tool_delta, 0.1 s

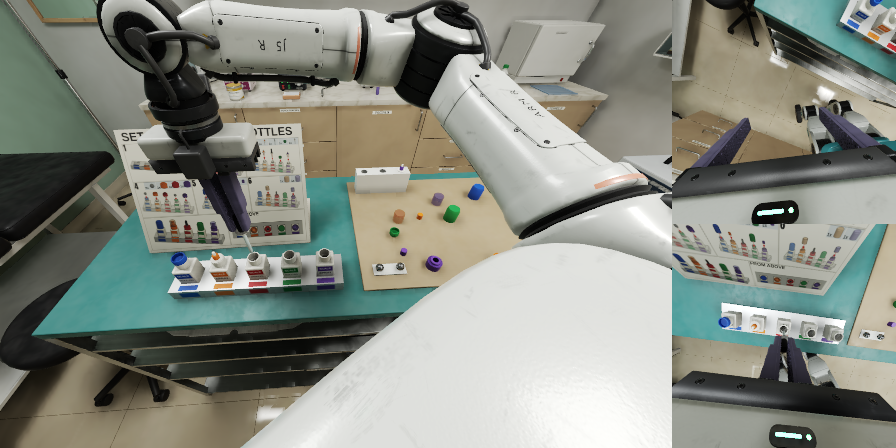R -174 286 280, 0 100 0, 100 0 6, 11. L -404 231 -52, 0 100 0, 81 0 59, 128. Base. Head -36 46. Camera 481, 0 72 69, 100 0 0

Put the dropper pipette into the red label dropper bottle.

R500499511500500500497 L500500500 B500500500
